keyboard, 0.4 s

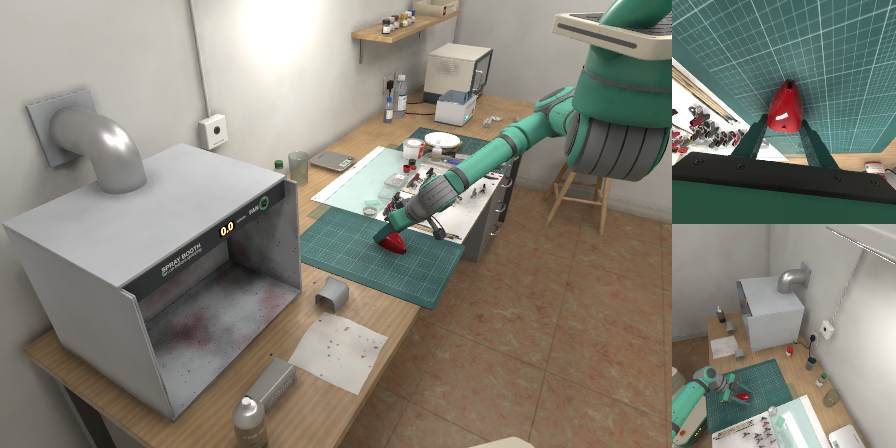R 156 743 1048, -34 80 50, -82 0 -57, 57. Camera 770, 1 56 83, 100 -1 0

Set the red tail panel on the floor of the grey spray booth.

> a16 r50 s25 x3
